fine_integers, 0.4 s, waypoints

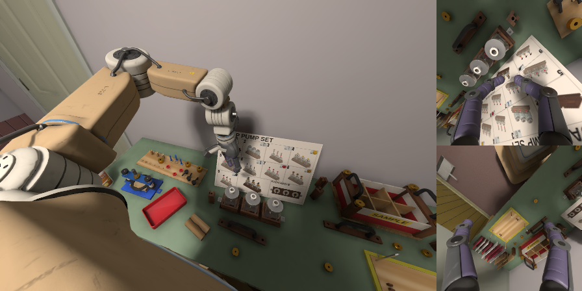R 282 -315 356, 0 0 -100, 50 87 0, 126, tips 0 -74 146, 0 74 147. L 405 225 192, 15 -13 -98, 40 91 -6, 16, tips 0 16 146, 0 -16 147. Base. Head 38 42. Camera 90 51 623, 59 45 -67, 61 -79 0
28224,-31510,35577,8129,30344,-22,12610,0,-7442,14611,0,7367,14672,40493,22515,19218,5951,29031,-1524,1587,0,1637,14588,0,-1610,14690,0,0,0,6556,7339

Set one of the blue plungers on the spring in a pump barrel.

28240,-31462,35580,8132,30341,-26,12610,0,-7436,14613,0,7360,14675,39387,37072,16443,-1002,30463,-922,1545,0,1667,14582,0,-1551,14674,-3,2,2,6558,7341
